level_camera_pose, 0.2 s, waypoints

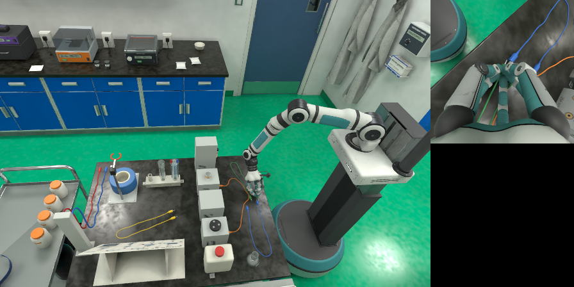R 351 1305 881, 22 75 -62, -98 17 -13, 9, tips 0 -13 146, 10 -4 145, 8 10 145, -6 12 146, -11 -5 146. Base. Camera 1330, 5 71 70, 100 -8 0
R588826470522575438402517487009t500500500i500500500m500500500r500500500l500500500 B500500500

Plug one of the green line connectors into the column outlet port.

R586823473505574433401510504000t500504498i496502498m497496498r501495497l504504497
